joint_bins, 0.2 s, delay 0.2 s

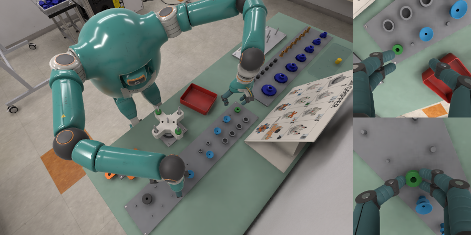R joints 113 45 -80 68 -85 86 70, 623 -117 31, -1 1 -100, -93 38 1, 20, tips 0 -19 145, 12 19 146, -12 18 146. L joints 125 82 -91 105 -75 84 -67, 508 272 111, 0 0 -100, -43 -90 0, 54, tips 0 36 146, 12 -35 147, -12 -35 146. Torso joints 374. Base. Camera 745 -158 756, -43 25 -87, 57 82 -5

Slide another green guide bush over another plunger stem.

137 140 127 158 136 131 125 11 128 128 128 128 128 128 128 128 128 117 132 125 127 121 116 121 111 128 128 128 128 128 128 128 128 128 128 128 128 128
